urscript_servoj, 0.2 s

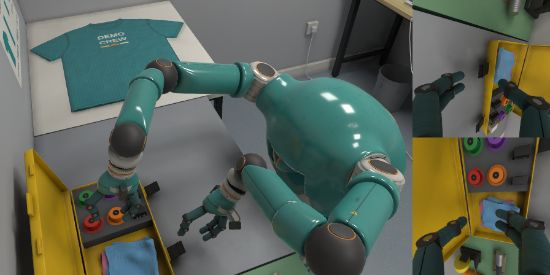R joints 137 42 -80 71 -90 91 65, 653 -42 945, 31 -4 -95, -94 12 -32, 50, tips 0 -34 145, 12 33 147, -12 33 147. L joints 142 58 -96 136 -116 78 109, 479 53 862, 61 -8 -79, 78 -8 62, 60, tips 0 39 145, 12 -38 147, -12 -38 147. Torso joints 309. Base. Camera 696 509 1689, -35 -63 -70, -88 48 0
servoj([2.3925, 0.7371, -1.3949, 1.2358, -1.5791, 1.5802, 1.1413]) # right
rq_move(154) # right
set_thumb([0.000, -0.034, 0.145]) # right
set_index([0.012, 0.033, 0.147]) # right
set_middle([-0.012, 0.033, 0.147]) # right
servoj([2.4811, 1.0131, -1.6774, 2.3798, -2.0171, 1.3619, 1.8965]) # left
rq_move(134) # left
set_thumb([0.000, 0.039, 0.145]) # left
set_index([0.012, -0.038, 0.147]) # left
set_middle([-0.012, -0.038, 0.147]) # left
set_torso([0.309])
set_base([0.000, 0.000, 0.0000])

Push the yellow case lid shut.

servoj([2.3935, 0.7396, -1.3944, 1.2377, -1.5819, 1.5772, 1.1414]) # right
rq_move(153) # right
set_middle([-0.012, -0.038, 0.146]) # left
